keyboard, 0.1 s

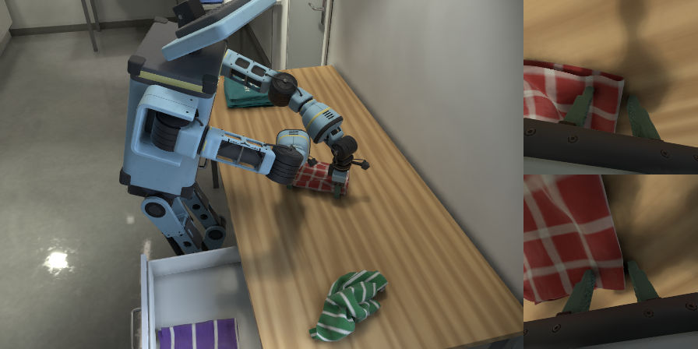R 120 1098 1283, 2 100 5, -31 5 -95, 49. L 295 1099 1230, 2 100 4, -31 5 -95, 50. Base. Camera 1893, 0 64 77, 100 0 0

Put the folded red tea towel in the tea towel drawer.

R> w1 x5 L> x6
